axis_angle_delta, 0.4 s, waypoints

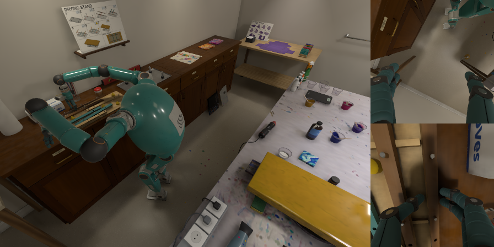R 627 -63 170, -1 0 -100, 86 -51 0, 30, tips 0 -24 145, 12 23 146, -12 23 147. L 276 424 343, 1 0 -100, -100 0 -1, 126, tips 0 75 145, 12 -74 146, -12 -74 147. Base. Camera -396 893 1007, 11 -73 -67, -99 -16 0

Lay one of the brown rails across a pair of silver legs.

right position: 0.9 -0.5 -0.7; rotation: -0.12 -0.98 0.17 0.1; gripper: 3.0; thumb: 0.0 0.0 0.0; index: 0.0 0.0 0.0; middle: 0.0 0.0 -0.1
left position: 0.0 0.0 0.0; index: 0.0 0.0 0.0
base: 0.0 0.0 0.0
